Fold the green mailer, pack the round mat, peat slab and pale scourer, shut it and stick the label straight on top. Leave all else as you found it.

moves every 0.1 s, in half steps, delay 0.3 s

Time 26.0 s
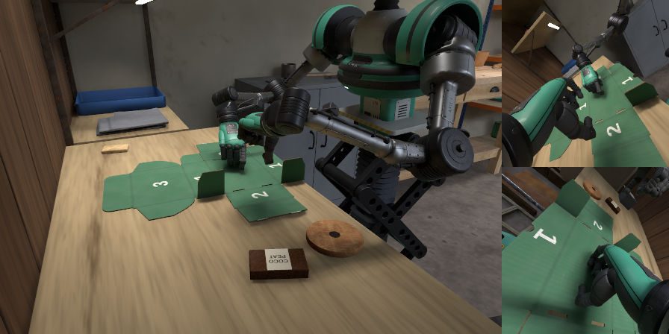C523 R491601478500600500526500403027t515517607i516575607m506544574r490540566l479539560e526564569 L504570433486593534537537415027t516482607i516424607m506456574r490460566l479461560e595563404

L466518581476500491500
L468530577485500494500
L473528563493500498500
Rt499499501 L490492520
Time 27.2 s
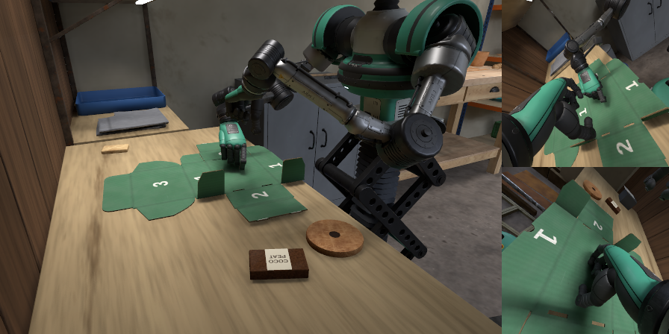C523 R491601478500600500526500403028t515517607i516578607m506544574r490540566l479539560e526565569 L499562447495599511540512409028t516482607i516424607m506456574r490460566l479461560e579556406

hold
hold
Ri499502502
Ri499501502 L496504495
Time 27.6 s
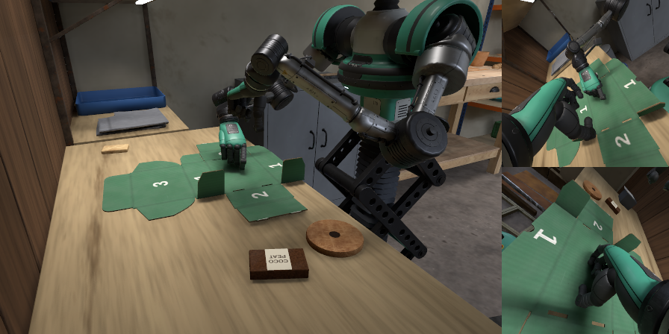C523 R492601478500600499526500403028t515517607i516578608m506544574r490540566l479539560e526565569 L500560444495599511540512409028t516482607i516424607m506456574r490460566l479461560e580555404

hold
Ri499501501
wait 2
L511506459
L526510419
L537514394
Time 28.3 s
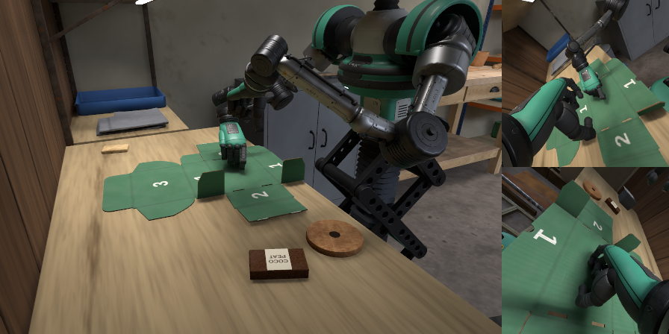C523 R492601478500600499526499403029t515517607i516577608m506544574r490540566l479539560e526565569 L500560444495599511540512409028t516482607i516424607m506456574r490460566l479461560e580555404

Ri500500501 L538514395
L535516398
L531520403499498498500
L527536417
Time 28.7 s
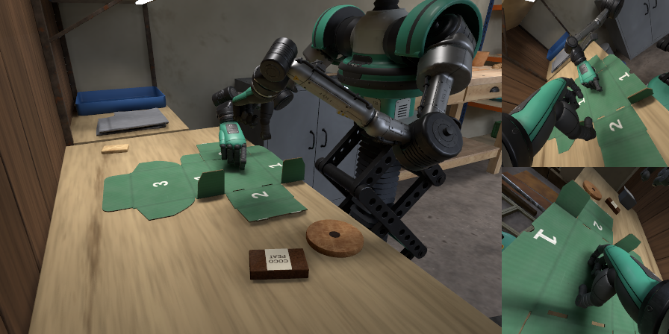C523 R492601478500600499526500403029t515517607i516577608m506544574r490540566l479539560e526565569 L504562432495599511540512409028t516482607i516424607m506456574r490460566l479461560e587555400

Rt500500501 L520554434
Ri500500501 L513580457
L507596472
Ri500499501 L502608483
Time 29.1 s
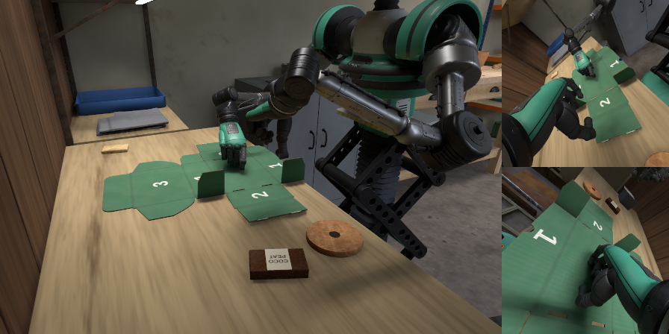C523 R492601478500600500526500403029t515517607i516577608m506544574r490540566l479539560e526565569 L512566413495599511541512409028t516482607i516424607m506456574r490460566l479461560e596553395

L500606487
L498590494
L497568500500500500500
L495550504
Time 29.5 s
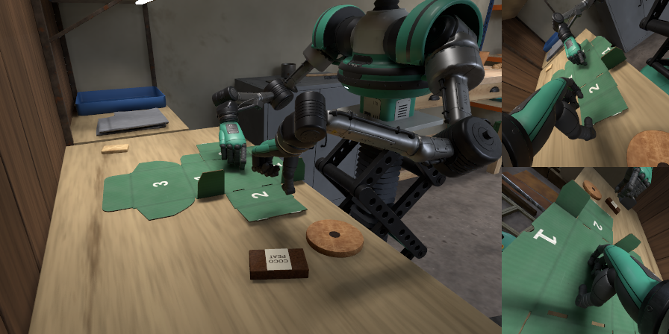C523 R491601478500600499526500403028t515517607i516577608m506544574r490540566l479539560e526565569 L514583406495599511541512409028t516482607i516424607m506456574r490460566l479461560e601556396

L495540506
L493532508
Ri500498501 L493524513
L484514532
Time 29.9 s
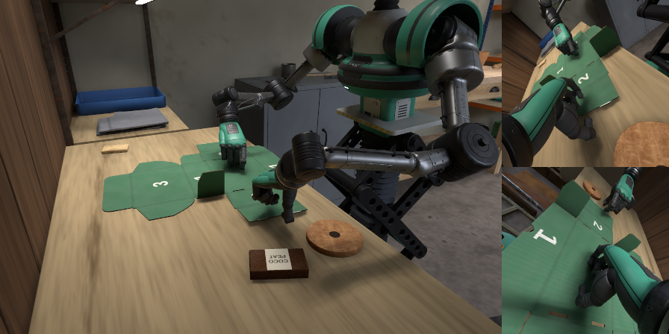C523 R491601478500600499526500403028t515517607i516577608m506544574r490540566l479539560e526565569 L514598406495599511541512409028t516482607i516424607m506456574r490460566l479461560e602560399

Rt500501501 L479510549503500500500
L482498539516502505500
Rt500501501 L490484523531502511500
Rt500501501 L493470513539500515500
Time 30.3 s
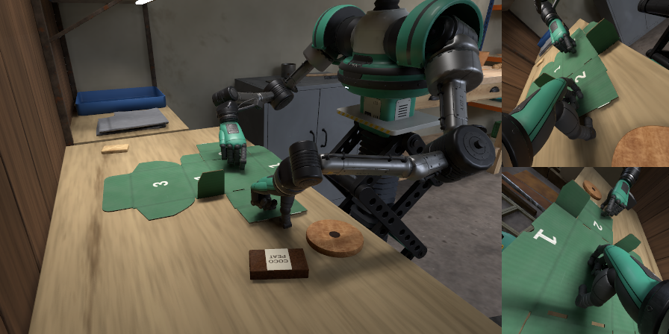C523 R492601478500600499526500403029t515517607i516577608m506544574r490540566l479539560e526565569 L513602409495599510541511409027t516482607i516424607m506456574r490460566l479461560e601561400

Ri499503501 L494458512541500517500t500496498
L496450511538500516500
Rt502500501i499503501 L494444509535500516500
Rt502499501i499503501 L492440516527500512500
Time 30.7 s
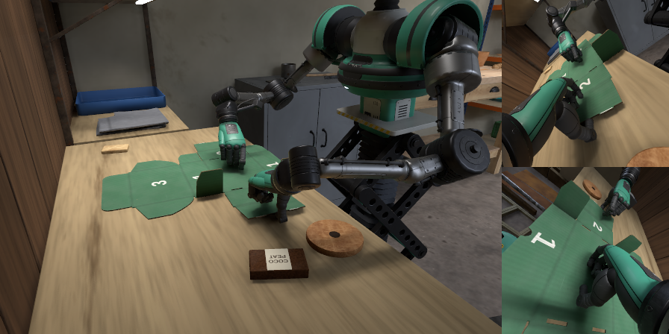C523 R491601478500600500526500403026t513518606i517573607m506544574r490540566l479539560e526565569 L511598414489596525539528412029t516484607i516424607m506456574r490460566l479461560e601564402

Ri499504501 L489440526516502505500
Rt502498502i499504502 L485436537503500500500
Ri499504502 L481438547492500496500
Rt503498502i499504502 L475446557484500492500t500501500
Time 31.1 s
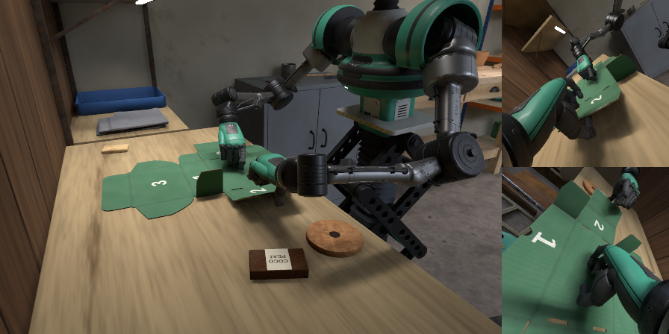C523 R491601478500600500526500403025t513519606i516575607m506544574r490540566l479539560e526565569 L510589417480587545535550421027t516482606i516424607m506456574r490460566l479461560e601566405

L473454563480500490500
Rt503498502i499505502 L471464570476500488500
L470474576473500488500
L467486578473500488500
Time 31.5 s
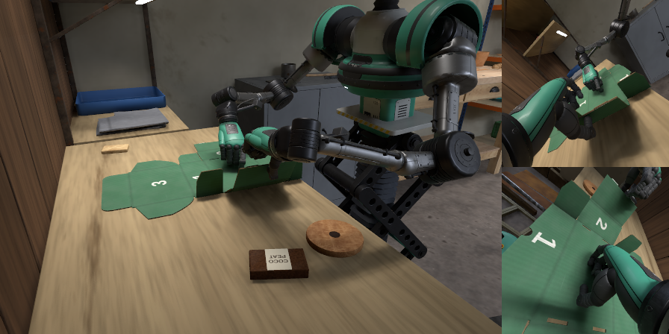C523 R491601478500600500526500403026t513518606i516575607m506544574r490540566l479539560e526564569 L506575426481588544536548420027t516482606i516424607m506456574r490460566l479461560e598565404

Rt503497502 L467496578474498489500
L466508581474498489500
L466518581474500489500t500501500
Ri499504502 L468530577484500492500
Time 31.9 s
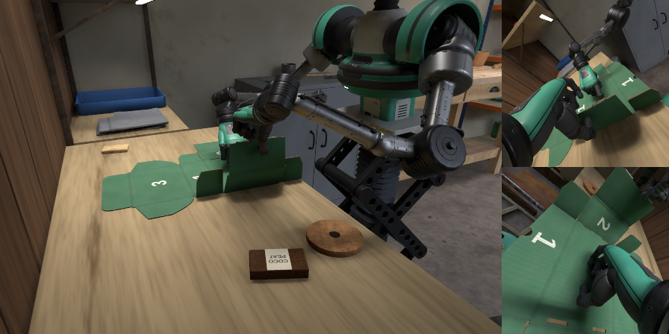C523 R491601478500600500526500403027t513518606i516576607m506544574r490540566l479539560e526564569 L501569441489596527539529413027t516482606i516424607m506456574r490460566l479461560e589561404

Rt504498502 L473530563
L490494520500500500500
L508454474
L517438447m500501500
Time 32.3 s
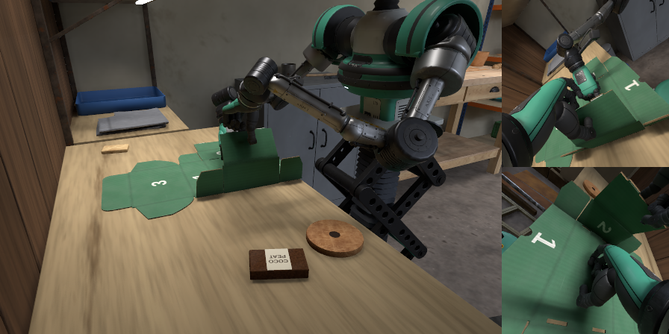C523 R491601478500600499526500403028t513518607i516577607m506544574r490540566l479539560e526564569 L495572456495599511540512409028t516483606i516424607m506456575r490460566l479461560e578559410

L519454445
L517468449
L515472453t501500500
Rt505497502 L508482468
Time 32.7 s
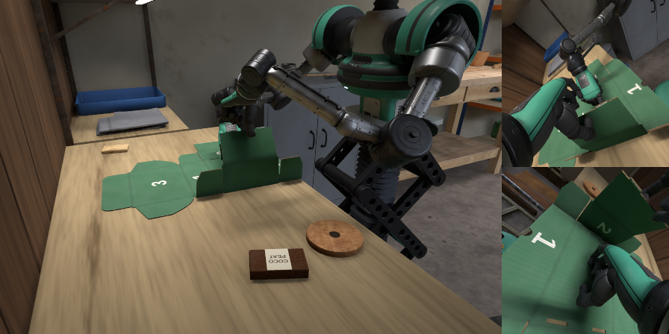C523 R491601478500600499526500403028t513518607i516577607m506544574r490540566l479539560e526564569 L495566455495599511540512409028t516483607i516424607m506456574r490460566l479461560e577557409

L503494485t500499500
hold
Ri499504503
hold
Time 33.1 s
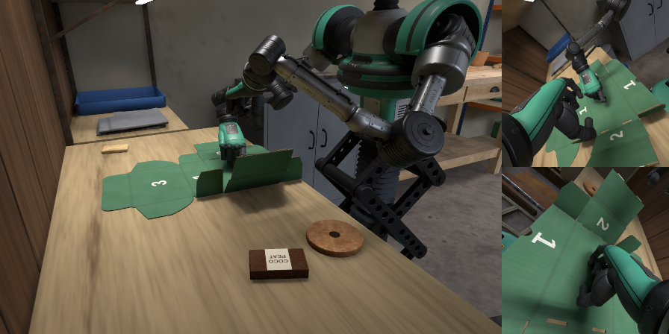C523 R491601478500600499526500403028t513518607i516577607m506544574r490540566l479539560e526564569 L499560447495599511540512409028t517483607i516424607m506457574r490460566l479461560e579555405

R502498509 L496508505496498498500
R494456522i499504502 L493524518491496494500
R483418533499498498500 L492536526487494493500
R472396539t499502499i500498499 L495542529488494494500
R460418543497496500500i501496498 L495546526490496497500
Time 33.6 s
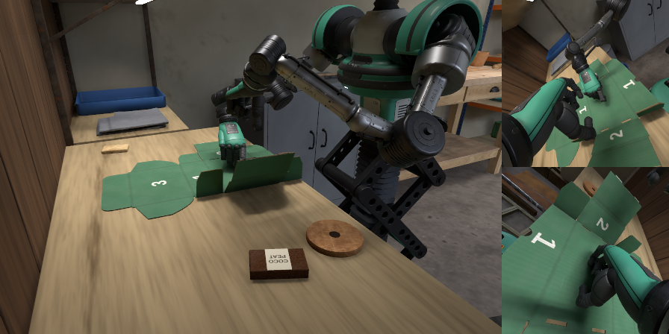C523 R491601478500600500526500404029t515516607i516578609m506544574r490540566l479539560e526564569 L499561446496599510541511409027t516482607i516424607m506457574r490460566l479461560e579555404

R440448546495496496500t499502498 L494550525493496498500
R419480552492496496500t499501499 L491554522494498499500
R404502556489496496500 L491556522
R400518557488496497500 L493558520500500500500
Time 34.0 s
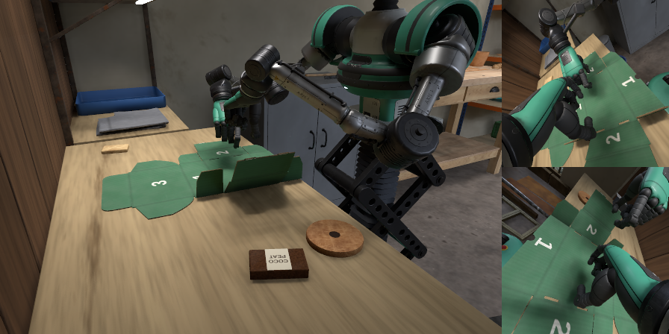C523 R486585486500600499528499404030t517516608i516578609m506544574r490540566l479539560e522559573 L498569451500600502544502410027t516482607i516424607m506457574r490460566l479461560e578556407

R403532551490496497500 L493558520
R414548546493498498500 L493558520
R424568538 L492556519
R445576527 L494560515
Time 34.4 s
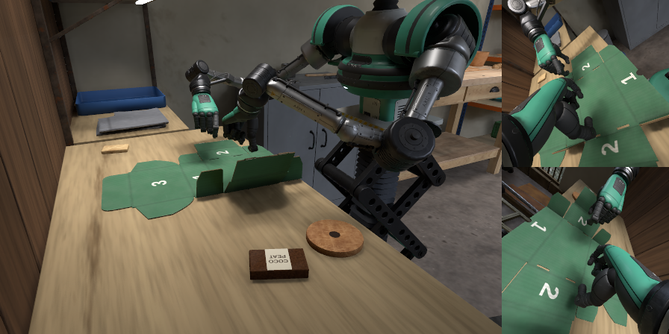C523 R468583496504600492530491405028t516517607i516577608m506544574r490540566l479539560e518555573 L496580456500600500545500411027t516482607i516424607m506457574r490460566l479461560e579560409

R474568509 L496568508
R496550495 L500566503
R504534489 L503556500
R506520491 L503536500
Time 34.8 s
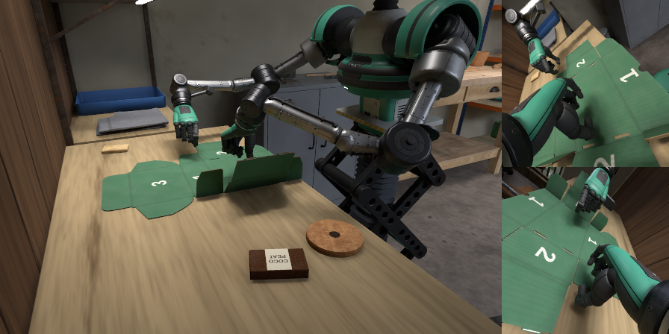C523 R453595504505599488531487406028t516517607i516577608m506544574r490540566l479539560e514550565 L494591459501600500545500411027t516482607i516424607m506457574r490460566l479461560e580563413

L500518500
Rt501500500 Lt500501500
hold
R500514497499500498500
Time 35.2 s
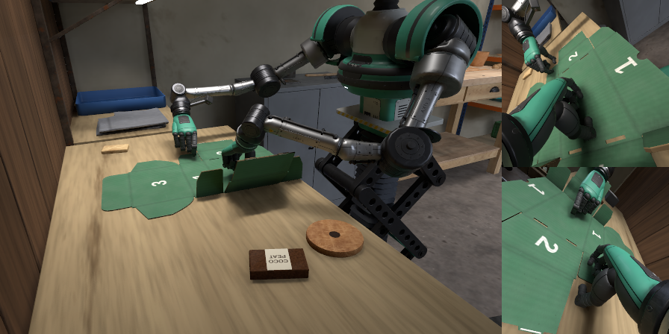C523 R452601503504599489531488406028t515517607i516577608m506544574r490540566l479539560e514551563 L495602460500600500545500411027t516482606i516424607m506457574r490460566l479461560e582565414

R504514495 Li499499501
R507514480t501499500 L500518497
R512512466496500495500 L501522494500502497500i499499502
R508500471484500492500
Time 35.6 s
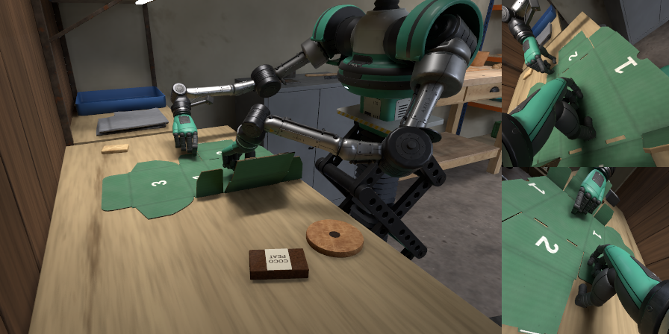C523 R452601503503599489531489406027t516518606i516577608m506544574r490540566l479539560e514551563 L495602460500600500545500411027t516482606i516424607m506457574r490460566l479461560e582565414

R503484488471500489500 Lt501502501
R503466488471500489500 L500522497i499499502
R505452481482500493500t501503499 Lt500502501i499498502
R510448467499500498500
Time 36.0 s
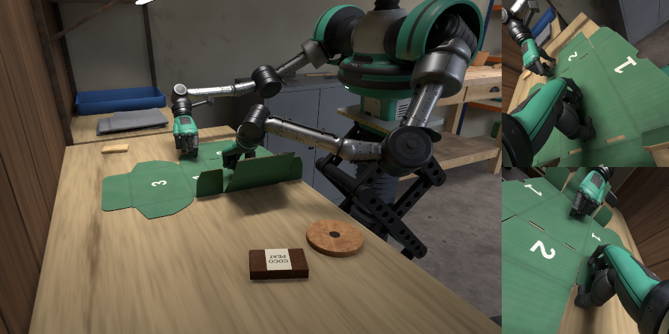C523 R453600499505599486531485406030t516516607i516577608m506544574r490540566l479539560e514552561 L495602460500600500545500410027t516482606i516424607m506457574r490460566l479461560e581565414

R516452455511498501500t501504498
R522460440521498504500t502505498
R525474431525498506500 Li499497503
R528492425t502504499 Li499496503
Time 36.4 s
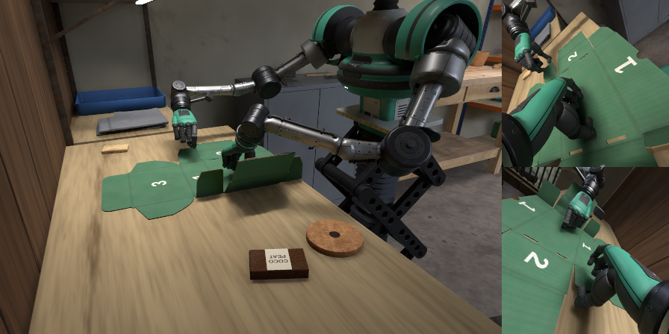C523 R454592498508596474530473408031t516514607i516577608m506544574r490540566l479539560e514552562 L494602460500600500545500410027t517483606i516425607m506457574r490460566l479461560e581565414

R528510425507500500500
R526528432t501499501
R523540437t501496501
R516550452t500493502 Lt499503501
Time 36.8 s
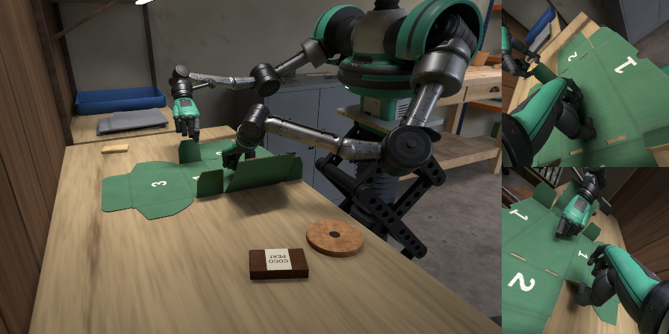C523 R458584487504599488531487406025t517520605i516577608m506544574r490540566l479539560e513549558 L494602460500600500545500411027t516483606i516425607m506457574r490460566l479461560e581565414

R512546460t500496501 L502524496499500498500i499496503
R509550476t499497501
R503548485
R498538494t499499500
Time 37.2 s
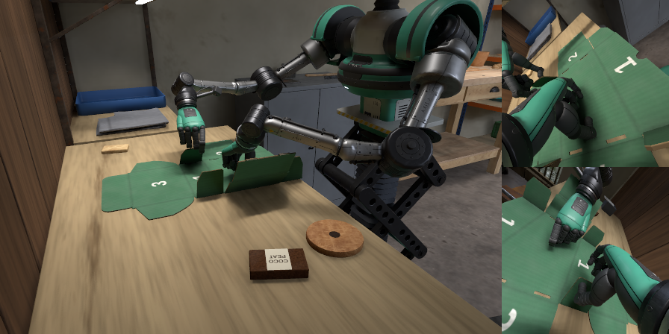C523 R463589475505599489531488406026t517519606i516577608m506544574r490540566l479539560e514552552 L494602460500600500545500411027t517482606i516425607m506457574r490460566l479461560e582565414

R496520498 Lt499503500i499495502
R495474504
R493430508e485484524
R489400516t500500499 Li499494503
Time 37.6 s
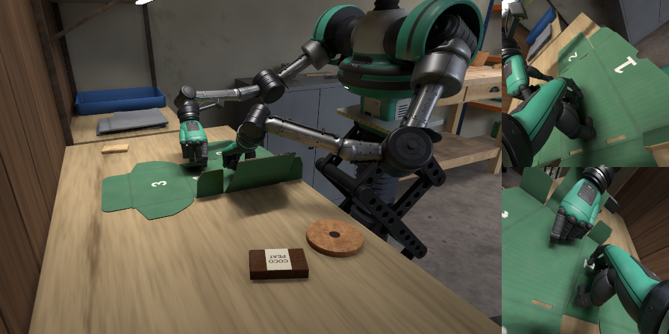C523 R464597471505599488531488406029t517516607i516577608m506544574r490540566l479539560e516554549 L495602460499600500545500411027t516482607i516424607m506457574r490460566l479461560e582565414

R489406529t500501500
R495440556
R506480586
R517506605
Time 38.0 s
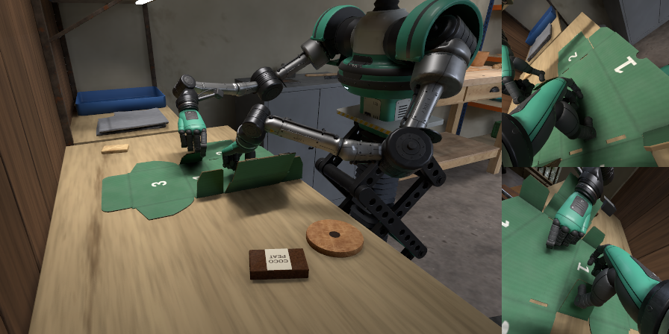C523 R464587473504599488531488406029t516516607i516577608m506544574r490540566l479539560e514551552 L495602460499600500545500411027t516482606i516424607m506457574r490460566l479461560e582566414

R526514603 Lt499504501
R541524590
R555532579500500500500 Li499493503
R566540570 L500524497
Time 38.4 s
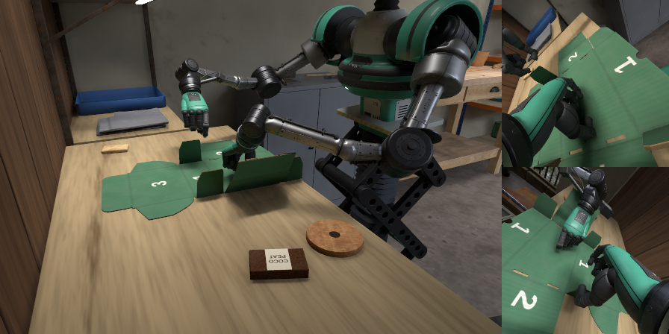C523 R465579488504599488531488406028t516517607i516577608m506544574r490540566l479539560e515553565 L495602459499600500545500411027t516482606i516424607m506457574r490460566l479461560e582566414

R572542568
R575544566
R575542566
R575542566e571484587
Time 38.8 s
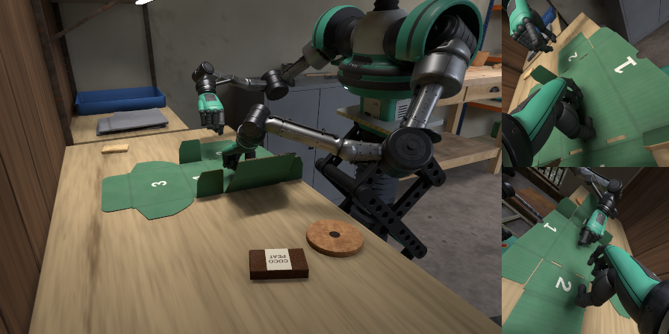C523 R474583503503599488531488406028t516517607i516577608m506544574r490540566l479539560e525558583 L495602459499600500545500411027t516482607i516424607m506457574r490460566l479461560e582566414

R569542561502502499500 Lt498504500i498493503
R545548536
R520550507
R503542490 Lt499504500
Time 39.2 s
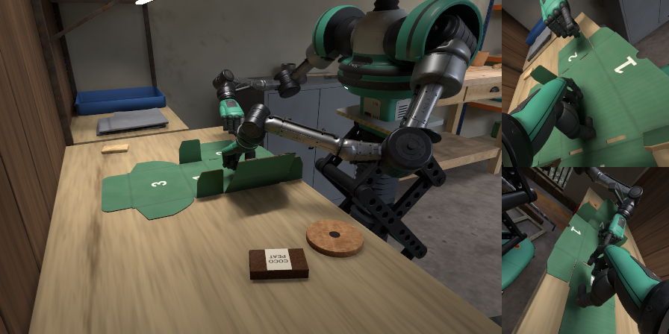C523 R492592518504599488531487406028t516517607i516577608m506544574r490540566l479539560e539558600 L495602460499600500545500411027t516482607i516424607m506457574r490460566l479461560e582566414

R499528483
R505516474
R512514463498498497500t499500500 Lt499505500
R508500471484498492500
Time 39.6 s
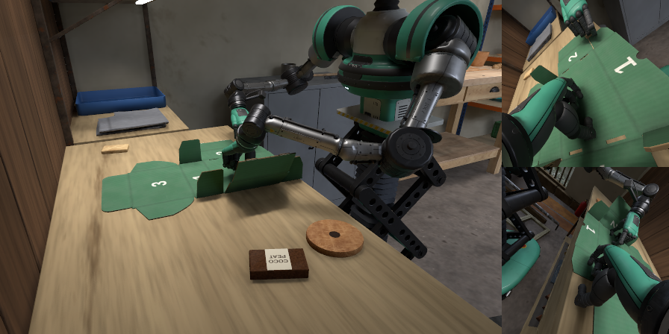C523 R499601522504599488531488406028t516517607i516576608m506544574r490540566l479539560e546558606 L495602460499600500545500411027t516482607i516424607m506457574r490460566l479461560e582566414

R502484486471500489500
R500466493471500489500 Li498493503
R502452486482500493500 Lt499504500
R507448472499500498500t501502499
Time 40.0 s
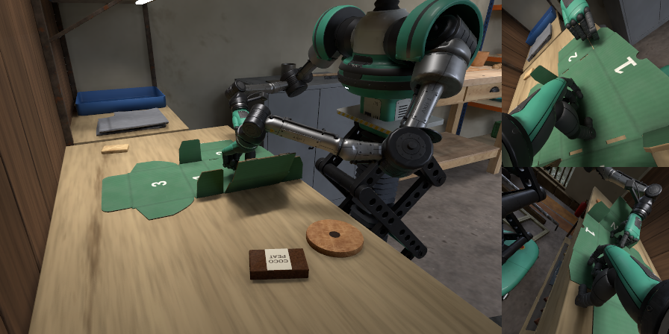C523 R501601517504599486531486406028t515517607i516576608m506544574r490540566l479539560e545560604 L495602460499600500545501411028t516483607i516424607m506457574r490460566l479461560e582566414

R513450457511500501500
R517460444521498504500t500503499
R520470434523498507500t499504499
R524486426515498503500 Lt501502500
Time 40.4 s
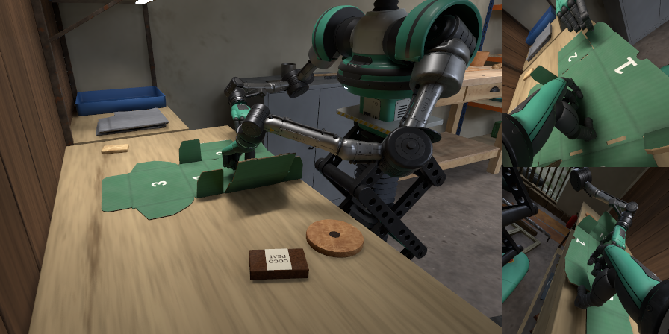C523 R502592515508596475530473408030t516515607i516576608m506544574r490540566l479539560e547560604 L494602460499600500545500411029t516484607i516424608m506457574r490460566l479461560e582566414

R527504424t498504499 Li499493503
R524524426 Lt502501500
R519540435500500497500t498498501 Lt502500500i500500501
R512552450t498493502 Lt502497500i501505499m500500497r500500498l500500498
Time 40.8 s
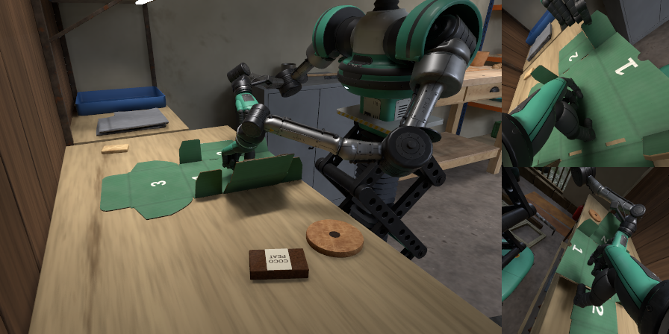C523 R505584506503599488531488406027t518518606i516576608m506544574r490540566l479539560e538559599 L494602460499600500545500411029t514484607i516423608m506457574r490460566l479461560e582566414

R511548461t499496501 Lt502495500i501507499r500500497l501500497
R509550476 Lm500500497r500500497
R505548486t501498500 Lt501496500i500502500m500500497r500500497l501499497
R499536496 Lt501498500i499499501m500500497r500500497
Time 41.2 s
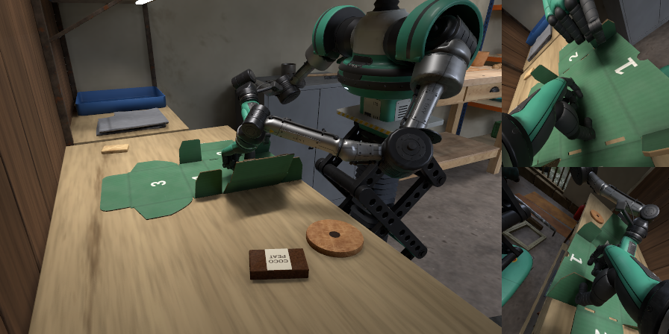C523 R510589493505599489531488406026t515519606i516576608m506544574r490540566l479539560e536564590 L494602459499600500545501411028t515483606i516423607m506457574r490460566l479461559e582566414

Lt501499500i499498501m500500497r500500497l500500498
R495472504 Lt501501500i499497501m500499498r500499498l500500499
R493428508 Lt501501501m500499500r500499500
R489400516 Lt501502501i499496502m500500502r500499502l500500501
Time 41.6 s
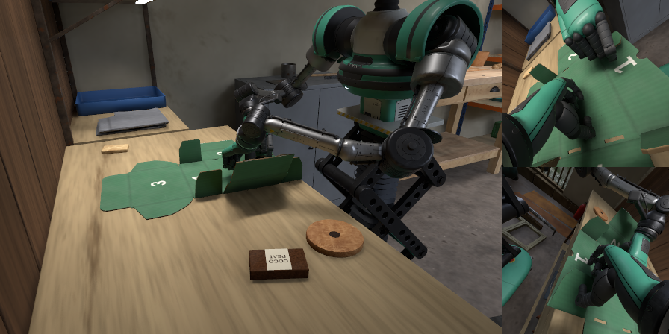C523 R512598489505599489531488406028t515517606i516576608m506544574r490540566l479539560e538567588 L495602459499600499545499411023t515480606i517428606m506457569r490460561l479460555e582566414

R485404527 Lr500500503l500501502
R465438547t501500500 Lm500500503l500501502
R444474565 Lm500500502r500501502l500500502
R433498577 Lm500500502
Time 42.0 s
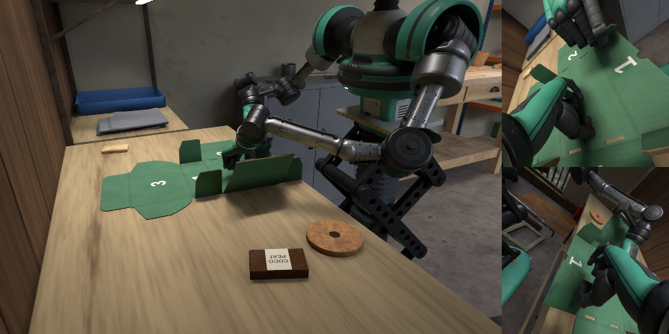C523 R511587491504599488531488406028t516517607i516576608m506544574r490540566l479539560e535564589 L494602459500600499545499411023t515480606i517428606m506456569r490459561l479460555e581566414

R431504578
R430512573500500500500 Lm500500501r500500501l501500501
R427520569 Lm500500501
R426528564
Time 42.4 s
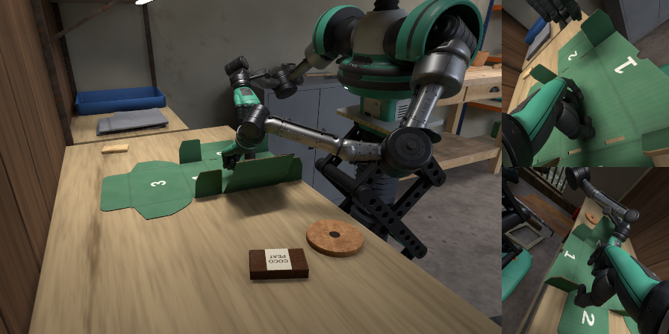C523 R502579503504599488531488406028t517517607i516576608m506544574r490540566l479539560e534559595 L494602459500600499545499411024t515481606i517428606m506456571r490460564l478460557e581566414

R425534563
R425536560
R425538560t499500500
R425538557
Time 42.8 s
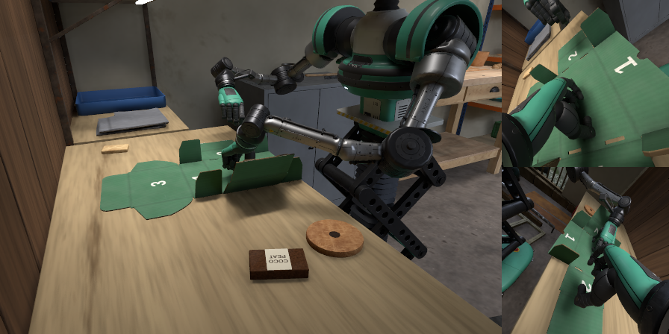C523 R488582517504599488531487406028t517517607i516576608m506544574r490540566l479539560e534556598 L494602459499600499545499411024t515481606i517428606m506456573r490460564l479460558e581566414

R430536553
R454524535
hold
hold
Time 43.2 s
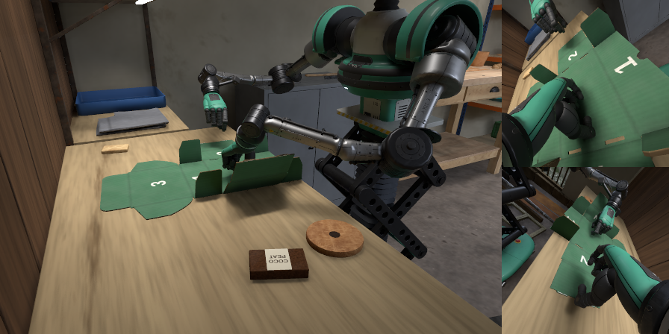C523 R473589529505599488531487406028t516517607i516576608m506544574r490540566l479539560e531555596 L494602459499600499545499411024t515481606i517428606m506456573r490460565l479460558e581566414

R499500498500500500500
R497502500
hold
hold
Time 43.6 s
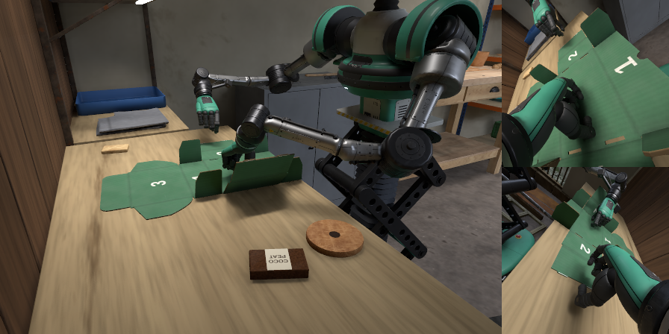C523 R468592533504599488531488406028t516517607i516576608m506544574r490540566l479539560e529554594 L494602459499600499545499411024t515481606i517428606m506456573r490460565l479460558e581566414

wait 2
R496502498
hold
R494502499
hold
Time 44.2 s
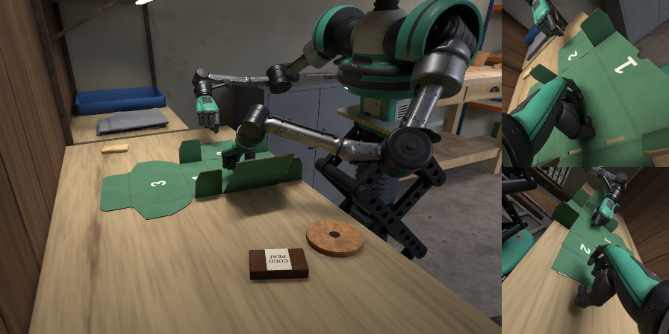C523 R468592533504599488531487406028t516517607i516576608m506544574r490540566l479539560e529554594 L494602459500600499545499411024t515481606i517428606m506456573r490460565l479460558e581566414

hold
hold
R500524493
R501544489
R503552488
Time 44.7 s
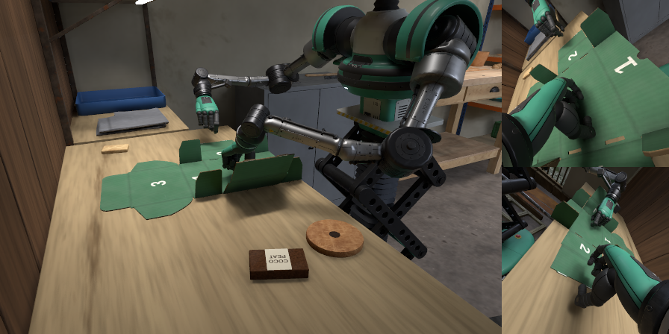C523 R467592533504599488531487406028t516517607i516576608m506544574r490540566l479539560e528554594 L494602459500600499545499411024t515481606i517428606m506456573r490460565l479460558e581566414

R500540490
R500532490
R502524486
R510520470
